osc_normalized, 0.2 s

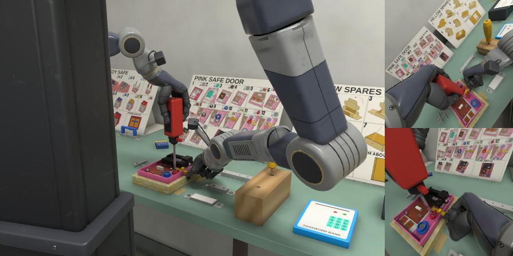R 477 0 29, 9 66 -74, 99 -14 0, 0, tips 21 44 81, 17 48 125, 6 44 75, -10 40 66, -22 39 60. L 470 40 203, -3 -1 -100, -75 66 1, 35, tips 20 -22 124, 20 -73 125, 4 -70 125, -12 -67 121, -28 -85 110. Base. Camera -414 -250 428, 93 25 -27, 26 -97 -1

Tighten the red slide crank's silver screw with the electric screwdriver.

[0.000, 0.000, 0.000, 0.000, 0.000, 0.000, 1.00, 0.000, 0.000, 0.000, 0.000, 0.000, 0.000, 0.000, 0.000, 0.000, 0.000, 0.000, 0.000, 0.000, 0.000, 0.000, -0.006, 0.006, -0.001, -0.012, -0.003, -0.235, 0.58, 0.000, 0.000, 0.000, 0.000, 0.000, 0.000, 0.000, 0.000, 0.000, 0.000, 0.000, 0.000, 0.000, 0.000, 0.000, 0.000, 0.000, 0.000]
